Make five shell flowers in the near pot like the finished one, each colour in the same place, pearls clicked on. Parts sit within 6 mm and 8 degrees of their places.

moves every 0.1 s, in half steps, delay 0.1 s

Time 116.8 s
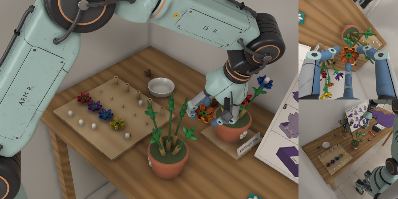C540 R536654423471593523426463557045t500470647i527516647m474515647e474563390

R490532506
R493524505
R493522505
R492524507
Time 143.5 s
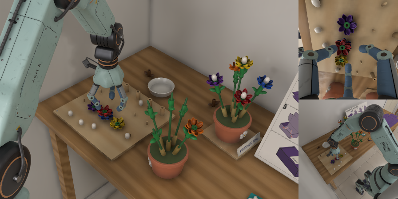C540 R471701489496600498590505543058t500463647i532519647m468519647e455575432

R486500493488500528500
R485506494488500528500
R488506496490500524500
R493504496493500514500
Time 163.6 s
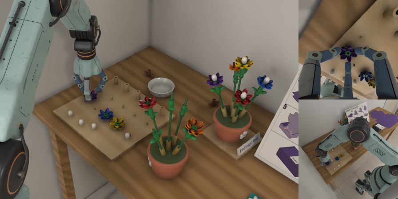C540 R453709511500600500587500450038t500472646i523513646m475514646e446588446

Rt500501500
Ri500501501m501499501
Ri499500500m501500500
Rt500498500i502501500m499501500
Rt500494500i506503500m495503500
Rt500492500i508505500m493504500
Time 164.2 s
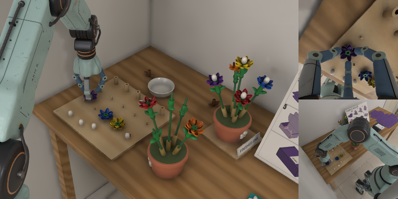C540 R453709511500600500587500450037t500473646i522513646m476514646e445588446

Ri507504500
hold
hold
R499508502
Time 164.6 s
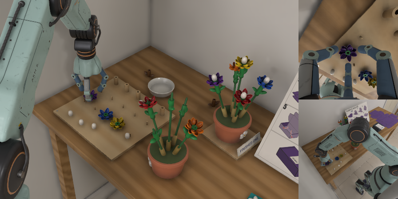C540 R453709511500600500587500450053t500465646i530517646m470517646e446588446

R497514501
R498514499
R500510500
R500506500
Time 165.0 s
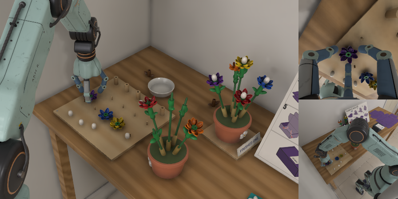C540 R453711511500600500587500450054t500465646i531518646m470518646e445589447

R500502500
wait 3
R500498500t500504500i496498500m504498500
hold
Rt500504500i496498500m504498500
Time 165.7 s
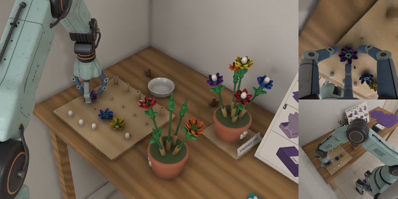C540 R453712511500600500587500450050t500467646i529517646m471517646e446589447

Rt500504500i496498500m504498500
Rt500504500i496498500m504498500
Rt500501500i498499500m501499500
Ri498499499m502498499
hold
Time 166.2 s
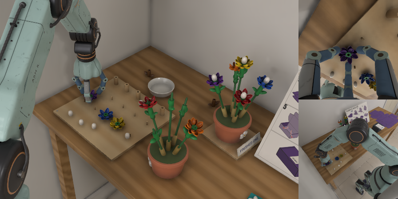C540 R453712511500600500587500450045t500470647i526515647m474515647e446589447

hold
Rm502499499
Rt500502499
R500502500
R500504500
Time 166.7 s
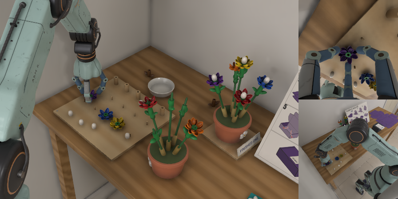C540 R453712511500600500587500450045t500470646i526515646m474515646e446589447

hold
hold
R500504500
hold
R500504500
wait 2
R500500500
R500494500
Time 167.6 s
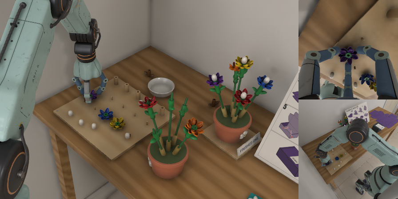C540 R453712511500600500587500450045t500470646i526515646m473515646e446589447

R500490500
R500488500
R499492497
Ri498499500m502499500
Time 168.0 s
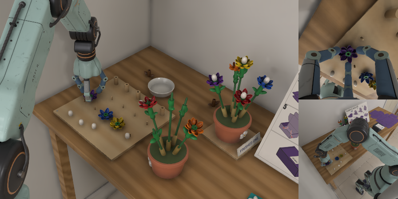C540 R453710511500600500587500450043t500471646i525515646m475515646e445588446

R500500500
Rt500501500
hold
Rt500499500i501500500m499500500
Rt500496500i503502500m497502500
Rt500495501i505503501m495503501
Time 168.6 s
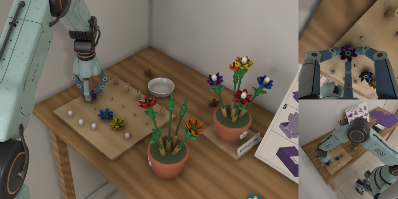C540 R453710511500600500587500450041t500471646i524514646m475514646e445588446

Rt500496501
Ri503502500
Rt500499500
R500504500
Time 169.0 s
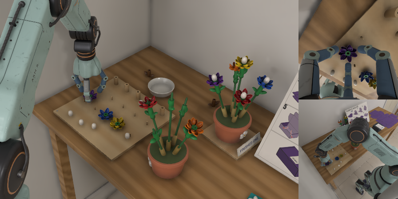C540 R453710511500600500587500450052t500466647i529517647m471517647e445588446

R499508502
R499510502
hold
R500502500
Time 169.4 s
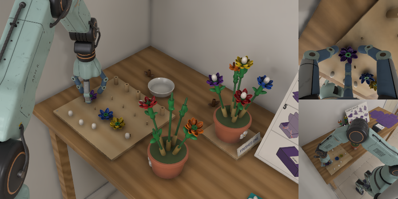C540 R452712511500600500587500450052t500466647i530517646m471517647e445589447

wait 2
Rt500505500i496498500m505497500
hold
Rt500505500i496498500m505497500
Rt500501500i500499500m501499500
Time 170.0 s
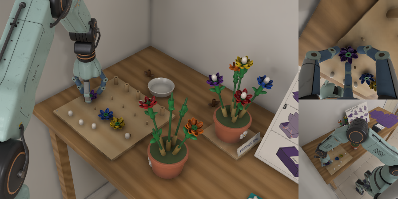C540 R452712511500600500587500450046t500470647i527516647m474515647e445589447

Rt500504499i496497499m506497498
Rt500507497i491495497m510494496
hold
hold
hold
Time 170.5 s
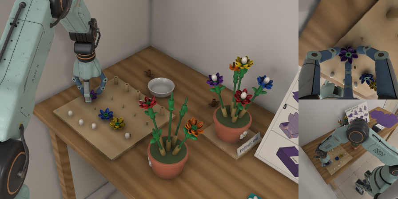C540 R452712511500600500587500450043t500471646i526515646m475515647e445589447

hold
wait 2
R500498500
R500494500
R498492499
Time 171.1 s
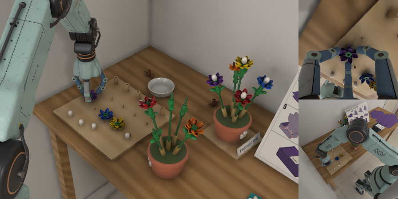C540 R452711511500600500587500450040t500472645i525514646m476514646e445589446

R499492497
Rt500504499i494499498
Rt500502500i496500499m505497498
Ri499499500m502499499
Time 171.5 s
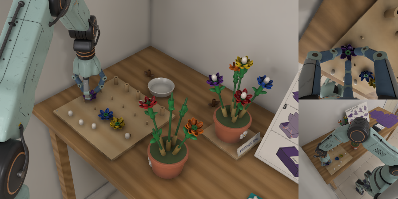C540 R452709511500600500587500450032t500476644i521513644m480511645e445588446

Rt500501500i498498499m503499499
hold
Rt500498500i501500500m499501500
Rt500493502i506503502m493504502
Rt500489502i509505502m489506502
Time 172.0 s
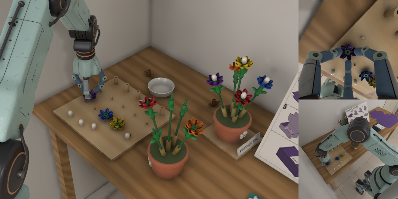C540 R452709511500600500587500450032t500476644i521512644m480511644e445588446

Rt500490502i509505502m490506502
Ri505503501
hold
hold
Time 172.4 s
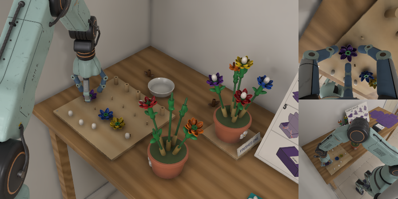C540 R452710511500600500587500450055t500464647i531517647m469517647e445588446

R499500502
R498504504
R498510504
R499516502
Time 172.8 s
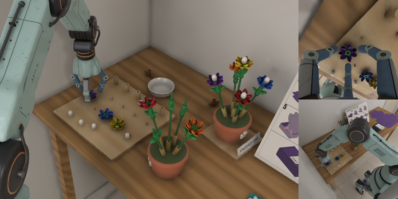C540 R452710511500600500587500450055t500464647i531517647m469518647e445588446

R500516500
R500510500
R500506500
hold
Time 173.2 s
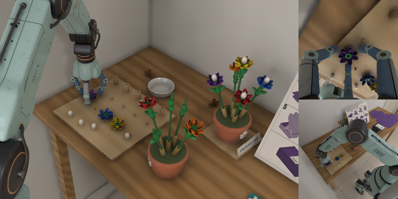C540 R452713512500600500587500450055t500464647i531517647m469518647e445590448

hold
hold
Rt500505500i495498500m504498500
hold
Rt500505500i495497500m504498500
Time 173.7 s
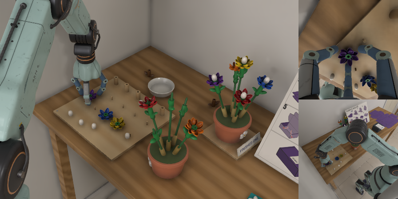C540 R452713512500600500587500450051t500467647i529517647m471517647e445590448

Rt500505500i496498500m504498500
Rt500503499i497498499m503498499
Rt500503499i497498499m503498499
hold
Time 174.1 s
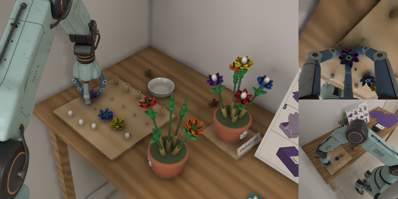C540 R452713512500600500587500450041t500472646i524514646m475515646e445590448

Rt500502500i498499500m502499500
hold
hold
Rt500501500i498499500m502499500
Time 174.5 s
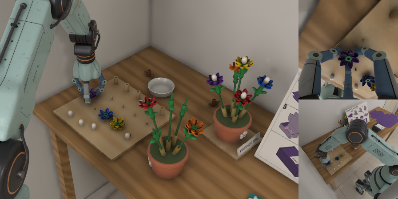C540 R452713512500600500587500450037t500474646i522513646m476514646e445590448

Ri499499500
hold
Rt500499500
Ri501501500
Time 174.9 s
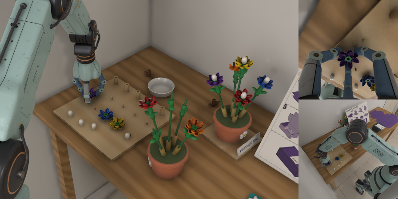C540 R452713512500600500587500450035t500475646i522512646m478513646e445590448

R500492500
R500478500
R508462493
R524446483497502501500
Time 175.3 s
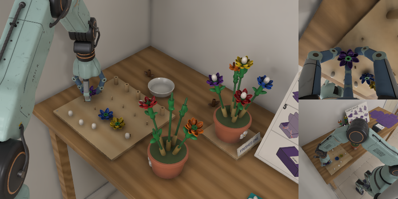C540 R453709511500600500587500450036t500473646i522513646m478513646e445587445

R542438472495502502500m499500500
R553440467494502503500
R562442463493502505500
R563446461490504506500
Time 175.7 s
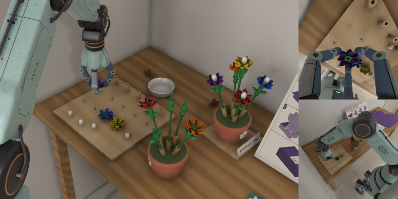C540 R462697505498600497586500449036t500473646i523513646m477513646e449581440

R564448459490504506500
R564450459491504504500
R566450460491502504500
R566450460490502506500
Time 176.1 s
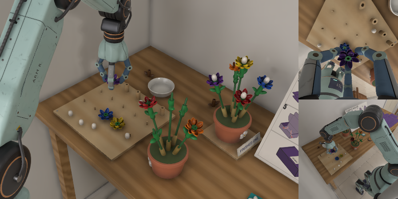C540 R476686496493599491585501447037t500473646i523513646m477513646e454576433

R567454458490504506500
R566454460491504504500
R566454460491504504500
R567452458491504504500
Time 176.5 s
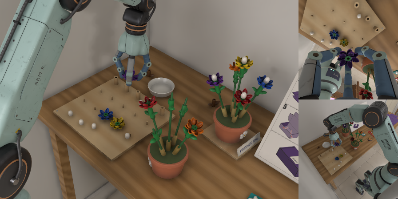C540 R492674486488598484583501444037t500473646i523513646m477513646e461574426

R568454457491502504500
R570454457490502506500
R568456457490504506500
R568458457491504504500
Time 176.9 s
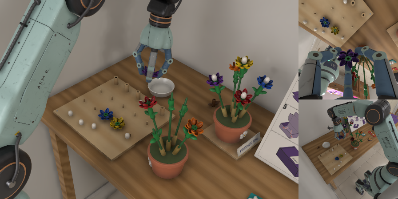C540 R505665477484596479582501442037t500473646i523513646m477513646e466574424

R568458457491502504500
R568458457489502503500
R567460454491502504500
R568464452491502504500
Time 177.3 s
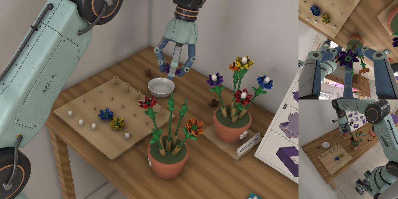C540 R520655467480594473580500440037t500473646i523513646m477513646e473577421

R561476453494502503500
R541494461
R524502472
R508504489498500499500
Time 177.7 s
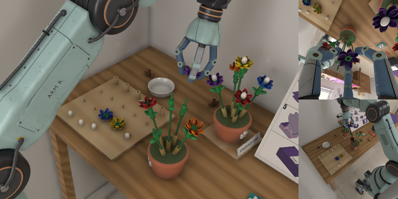C540 R531651457477593471579500439037t500473646i523513646m477513646e480580419

hold
R499500502
hold
R497514496
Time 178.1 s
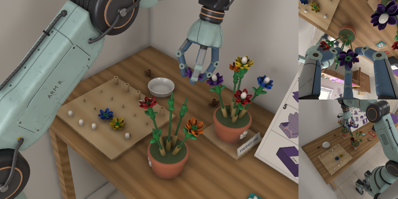C540 R532652457478593470579500439037t500473646i523513646m477513646e480580419

R492538494499498497500
R489548490498498495500
R489546487498498495500
R490536488
